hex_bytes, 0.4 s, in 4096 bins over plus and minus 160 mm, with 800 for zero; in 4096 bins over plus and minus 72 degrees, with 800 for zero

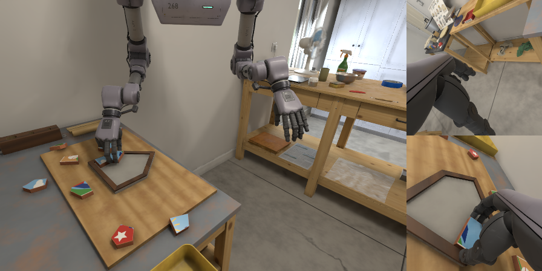R -316 443 689, -1 100 0, 6 0 -100, 61, tips 15 9 124, 24 85 125, 5 85 125, -12 43 56, -28 40 51. L 294 324 687, 19 98 3, -10 -1 100, 96, tips 15 12 123, 26 -105 124, 5 -106 125, -16 -106 122, -40 -102 103. Base. Camera 485, 1 46 89, 100 -3 0

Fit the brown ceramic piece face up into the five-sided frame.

8008007AD8008008005167FE7DE8008028208008008148007FE7DE8497FB7FB834800800800800800800000800800800800800800800800800800800800800800800800800800
